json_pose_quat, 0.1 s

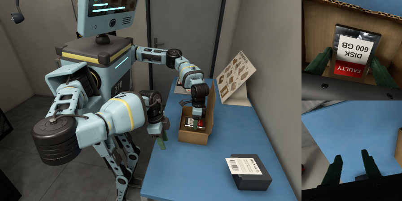R 380 -285 153, 26 -2 -97, 1 100 -2, 40. L 507 0 50, -1 1 -100, 1 100 1, 78. Base. Camera 472 -775 672, -23 81 -53, 97 25 -4
{"right": {"position": [0.380, -0.285, 0.153], "rotation": [0.131, 0.001, 0.991, -0.009], "gripper": 0.040}, "left": {"position": [0.507, 0.000, 0.050], "rotation": [0.004, -0.003, -1.000, -0.006], "gripper": 0.078}, "base": [0.000, 0.000, 0.000]}

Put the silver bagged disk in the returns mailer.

{"right": {"position": [0.379, -0.285, 0.153]}, "left": {"position": [0.506, -0.001, 0.024], "rotation": [0.002, -0.003, -1.000, -0.006], "gripper": 0.074}}
